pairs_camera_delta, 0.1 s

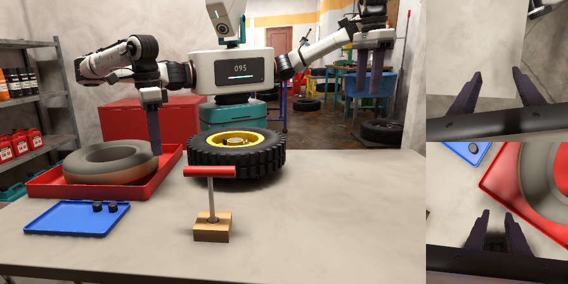R -153 18 748, 7 95 30, -31 -26 91, 31. L 470 -162 845, 6 95 29, -4 -29 96, 62. Base. Camera 1197, -6 -96 -29

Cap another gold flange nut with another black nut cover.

R: position x=-41 y=+28 z=-24 rotation rx=-1.6 ry=-15.8 rz=-4.5 | L: position x=+0 y=+0 z=+0 rotation rx=+0.1 ry=-0.1 rz=+0.0 | base forward=+0 left=+0 turn_left=+0.0
